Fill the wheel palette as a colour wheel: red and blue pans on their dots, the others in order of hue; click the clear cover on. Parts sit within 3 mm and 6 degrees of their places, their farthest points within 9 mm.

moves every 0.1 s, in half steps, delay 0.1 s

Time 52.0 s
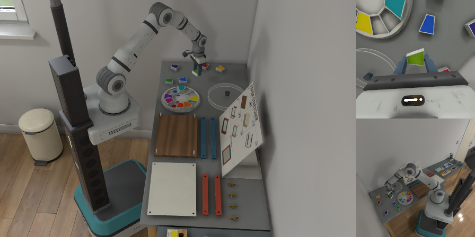C544 R534837696500600500464500593046e484713651

R481498430500594502500
R483500429498594502500
R483508429498594502500
R484514431500592500500
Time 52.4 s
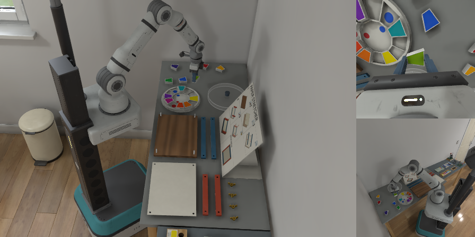C544 R530837681500600500534500594046e483707643

R485526439500580500500
R488534449500566500500
R492530467498546500500
R494518481498528500500
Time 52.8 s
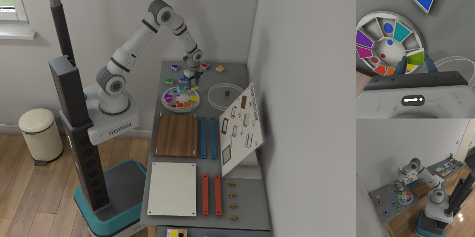C544 R527842668500600500582500558046e485705639

R497508490500512500500
hold
R500500500500500500500
hold
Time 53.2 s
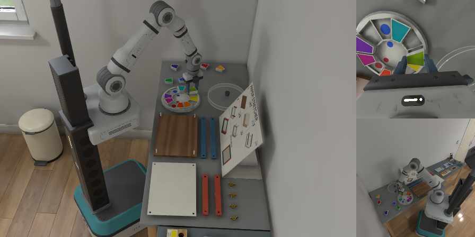C544 R526845665500600500588500547046e486706638

hold
R500506500
R500512502
R500516502
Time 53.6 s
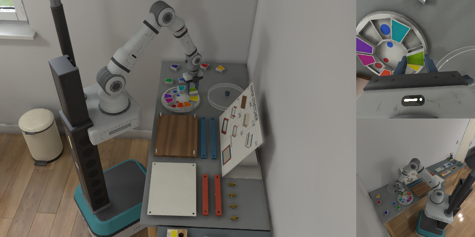C544 R526845665500600500588500547046e486706638

R500516500
R500516500
R500516500
R500512500
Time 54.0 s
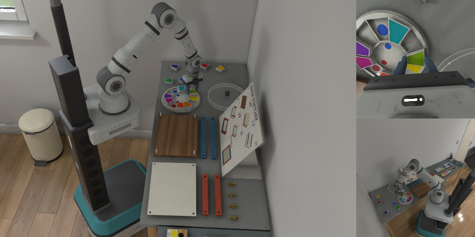C544 R526849665500600500588500547046e488709640

R500506500
R500502500
hold
hold
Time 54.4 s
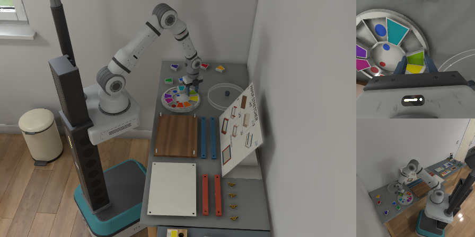C544 R526851665500600500588500547046e489710640

R500500500500500500516
hold
hold
hold
hold
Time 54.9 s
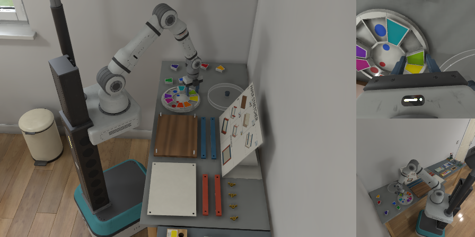C544 R527851665500600500588500547059e489710640

hold
R500496500
R500484500
R500470500
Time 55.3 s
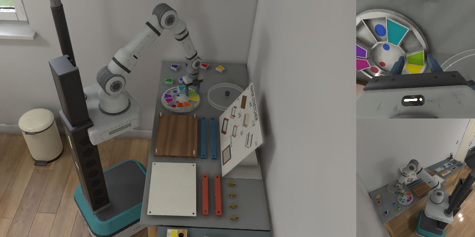C544 R527850665500600500588500547062e489710640

R505458509500492498500
R515454520498482498500
R531462543496466497500
R546476561494450497500
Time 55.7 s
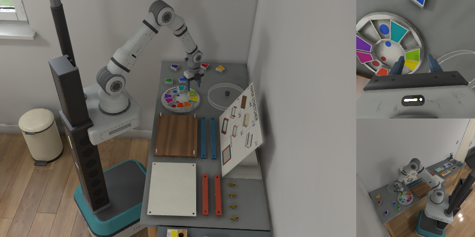C544 R529842669501600499583500555062e485706639

R562488581493434495500
R574496594493422491500
R577500602495418489500
R577498606497416488500
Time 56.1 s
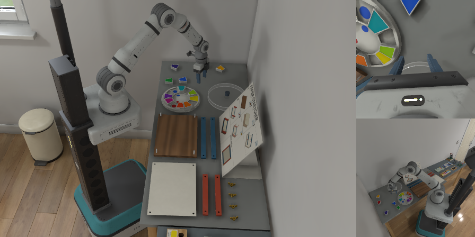C544 R543839687508600496545500589062e487713647

R579498605499416488500
R579500605501416488500
R577506606503416488500
R573514604505418487500
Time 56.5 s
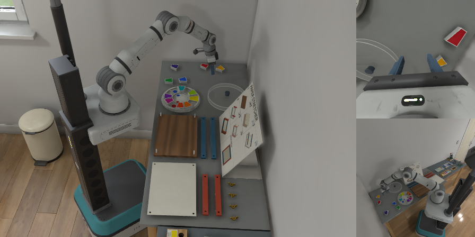C544 R560839710517599502483501599062e491728656

R564526593507428489500
R553534576507442491500
R539530554505460493500
R524520531505474495500
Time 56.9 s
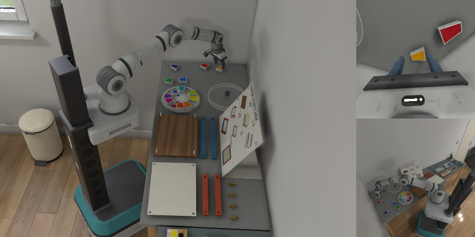C544 R573845729519597514438500578062e497750662

R510508515504488498500
hold
hold
hold
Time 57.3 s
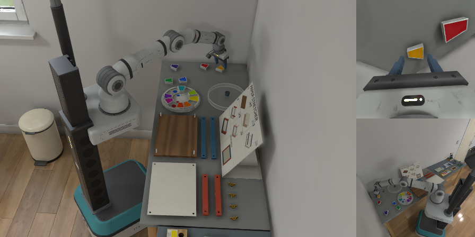C544 R575847732519597518432500573062e499758663

R500508498
R500518498
R498524500
R500522500
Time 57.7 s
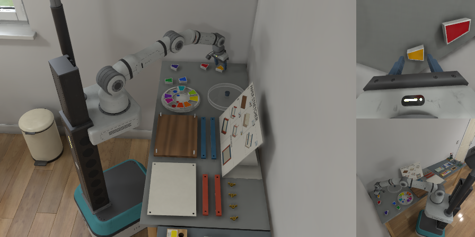C544 R575850731519597518432500573062e499759663

R500516500
R500510500
hold
hold
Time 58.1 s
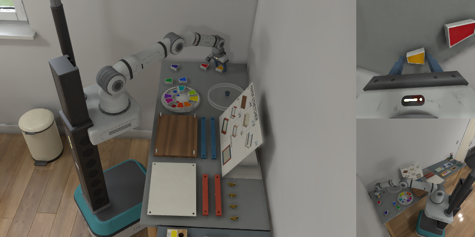C544 R575853731519597518432500573062e499762663

hold
R500500498500500500479
hold
hold
hold
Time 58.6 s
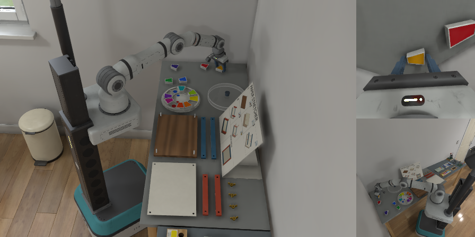C544 R575853731519597518432500573049e499762663

hold
hold
R500488500500500500492
R500466500
R497446494500504500500
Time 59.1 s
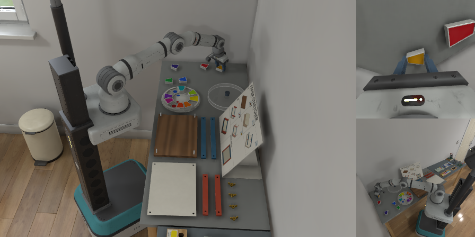C544 R575852731519597518432500573046e499761663

R492434485500514500500
R482440468500530500500
R472454449500550500500
R463472428500568500500
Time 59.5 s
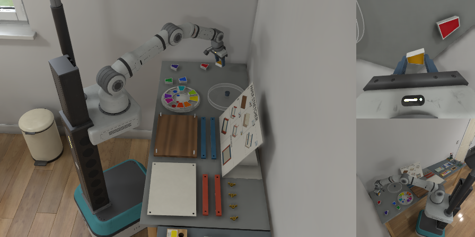C544 R572839726522596515445500584046e497747661

R455486409498584502500
R447496398498594502500
R445500396500598500500
R443502396500600500500
